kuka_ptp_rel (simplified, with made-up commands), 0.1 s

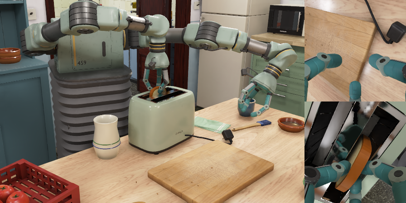R joints 111 -19 -96 89 -98 93 53, 314 207 204, 0 0 -100, -91 -42 0, 12, tips 0 -15 146, 12 7 145, -12 7 145. L joints 100 25 120 44 27 136 41, 520 479 158, 3 -62 -78, -89 34 -31, 43, tips 0 30 147, 26 -15 146, -26 -15 147. Torso joints 317. Camera 1464 -273 590, -88 35 -33, 37 93 1

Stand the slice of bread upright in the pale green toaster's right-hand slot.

R: GRIP(10.9)
L: GRIP(43.7)
